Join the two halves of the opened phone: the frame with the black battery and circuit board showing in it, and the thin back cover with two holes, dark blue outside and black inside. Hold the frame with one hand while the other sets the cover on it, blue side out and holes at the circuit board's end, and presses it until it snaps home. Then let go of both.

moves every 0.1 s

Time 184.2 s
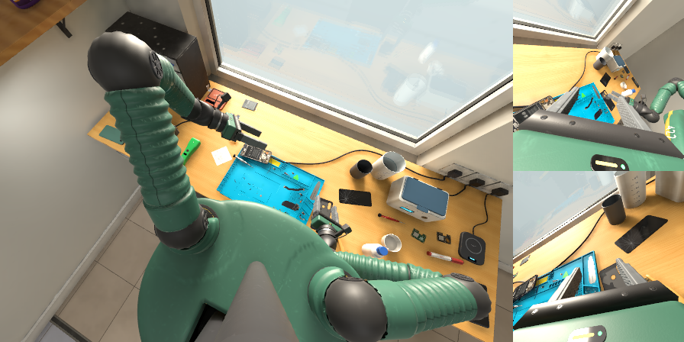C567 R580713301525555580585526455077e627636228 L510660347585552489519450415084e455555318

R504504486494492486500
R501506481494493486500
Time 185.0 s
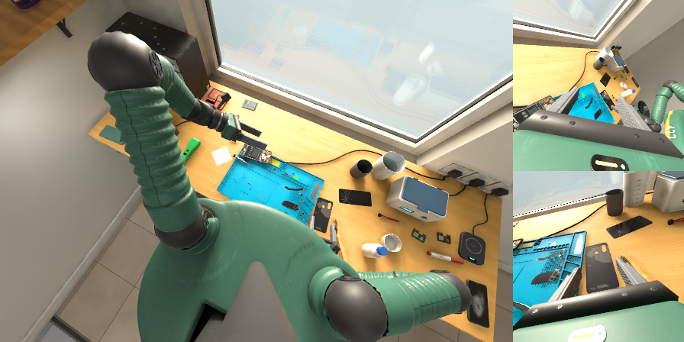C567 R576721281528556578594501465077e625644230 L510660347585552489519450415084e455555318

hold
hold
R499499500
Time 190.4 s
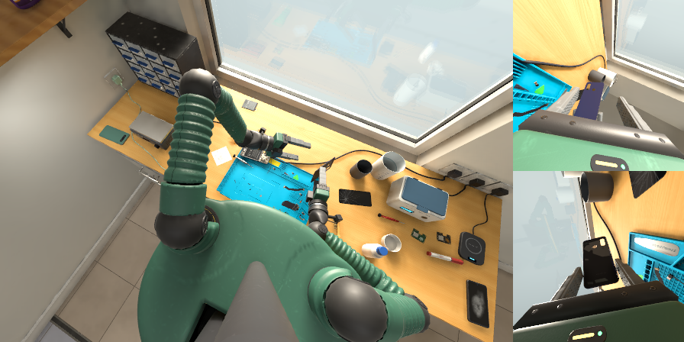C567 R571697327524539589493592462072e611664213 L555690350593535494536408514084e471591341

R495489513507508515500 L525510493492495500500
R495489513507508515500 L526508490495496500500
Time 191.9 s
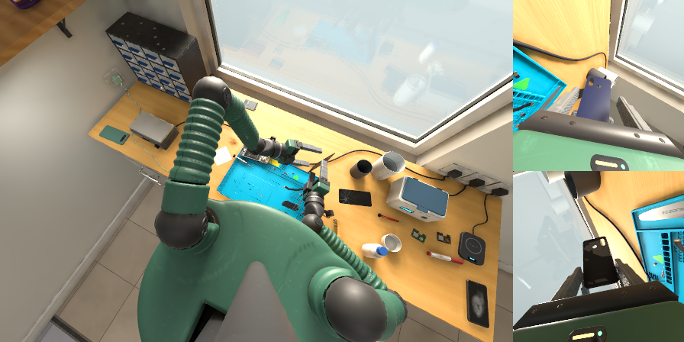C567 R569692334527535590465590475072e602672214 L567694346594535496534409525084e476597342

R499499499 L504500497
L509502494500499500500
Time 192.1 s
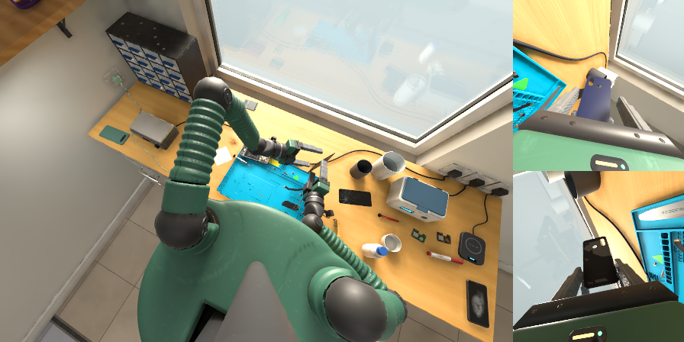C567 R569692334527535590465591475072e602672214 L569695345594535497534409525084e477598342

L510502493
L509501494e510502498
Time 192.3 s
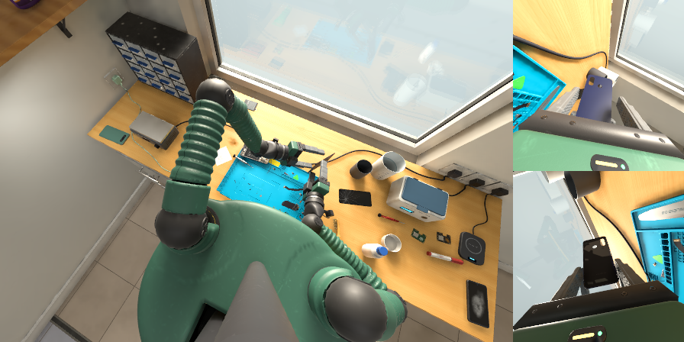C567 R569692334527535590465590475072e602672214 L571695344594535497534409525084e478599342

L508500494e510502498
L507500494e506502499
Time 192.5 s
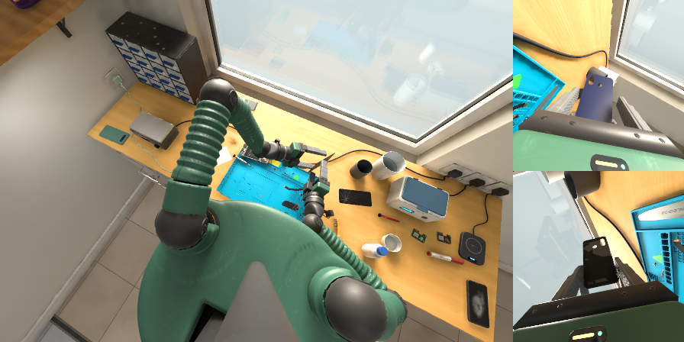C567 R569692334527535590465590475072e602673214 L572696343594535497534409525084e480599342

hold
hold
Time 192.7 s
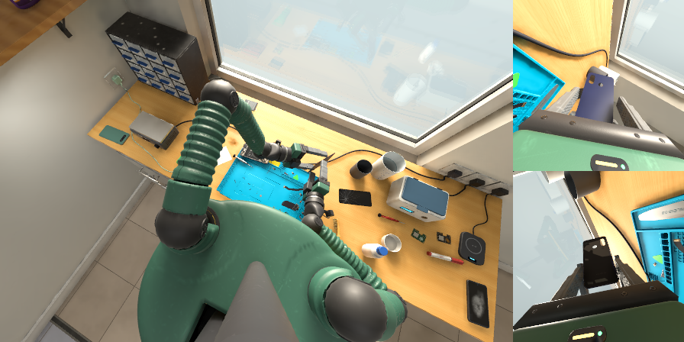C567 R569692334527535590465590475072e602672214 L573696342594535497534409525084e481599342

hold
L499498499501500500482
hold
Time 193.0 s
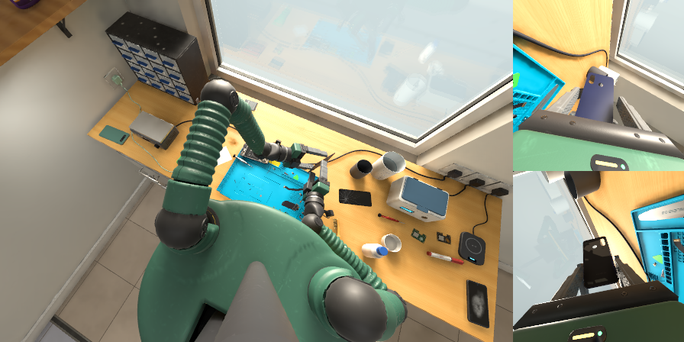C567 R569692334527535590465590475072e602672214 L573696342594535497534409525077e481599342

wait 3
L500498500500500500492
hold
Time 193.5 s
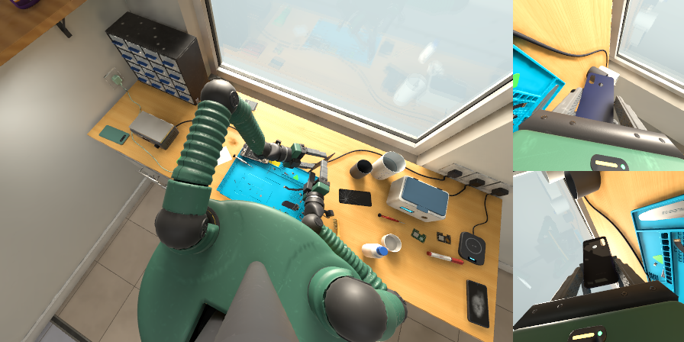C567 R569692334527535590465591476072e602672214 L573696342594535497535409524072e481599342

hold
hold
R498499499500500500510
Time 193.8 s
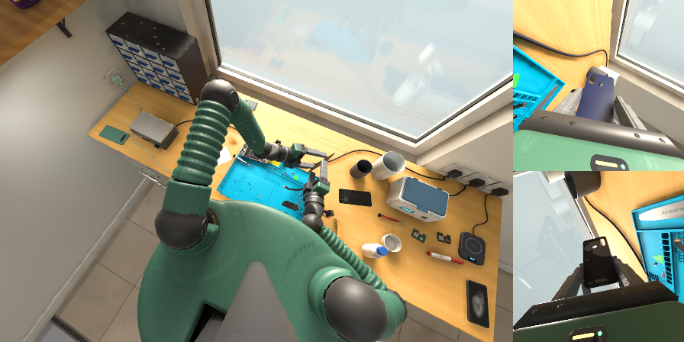C567 R569692334527535590465591476072e602673214 L573696342594535497535409524072e481599342

hold
L499499499
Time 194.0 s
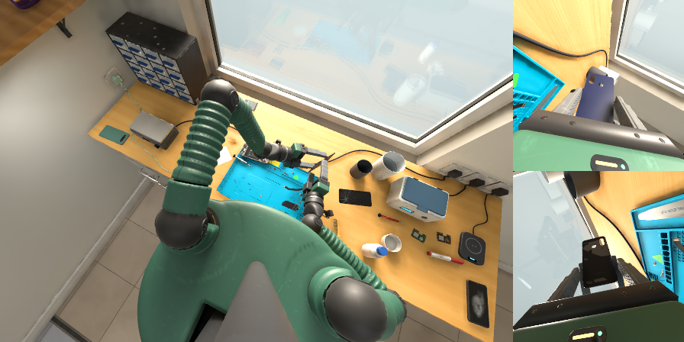C567 R569692334527535590465590476082e602673214 L573696342594535497535409524072e481599342

hold
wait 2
R500497494500499499500 L496498503
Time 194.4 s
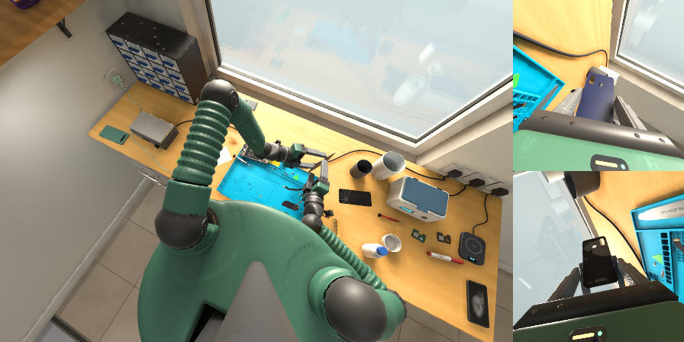C567 R569692334527535590465590476082e602673214 L573696342594535498535409524072e481599342

R500495485501497497500 L489498511
R498495484502494494500 L481499516503502499500
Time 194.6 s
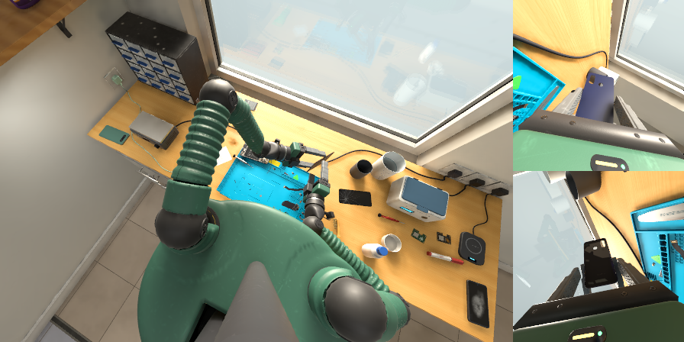C567 R569691331526534590467591475082e604670212 L571696344594535498535409524072e479599342

R494497493503490490500 L474499515508505499500
R492499501504488488500e513485496 L470500512511507499500
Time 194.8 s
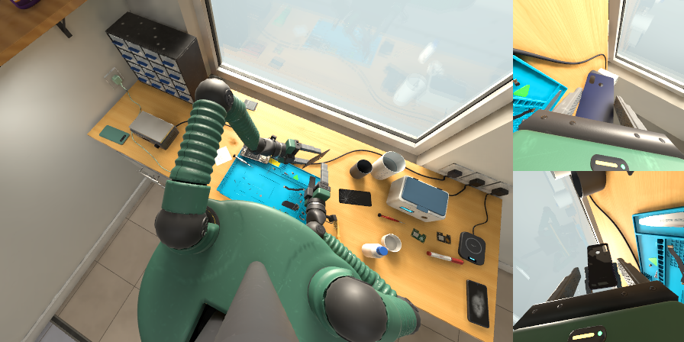C567 R568691329522530593475594475082e607667211 L566696348594535496535408519072e477599343

R491500505505487487500e512487498 L470500509511508499500
R491500505505486487500 L470501508511508499500
